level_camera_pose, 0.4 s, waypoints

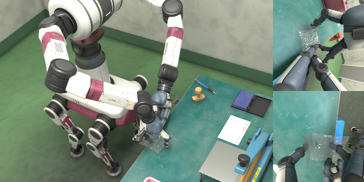R -59 1245 981, 16 99 -4, -85 16 50, 60, tips 0 -40 145, 23 103 129, 0 38 146, -23 101 130. L -69 1224 1058, -33 53 -78, -65 -72 -22, 0, tips 0 -20 144, 23 -9 155, 0 -32 158, -23 -10 155. Camera 1268, -8 69 72, 99 12 0
R485811495516599496415516550060t500500500i500500500m500500500r500500500 L483806514467553422435428478000t500500500i500500500m500500500r500500500

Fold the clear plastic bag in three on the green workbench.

R484812496522597493416522550005t500518497i500494505m500477495r500495504 L483807514467553422435427478000t500482488m500519499
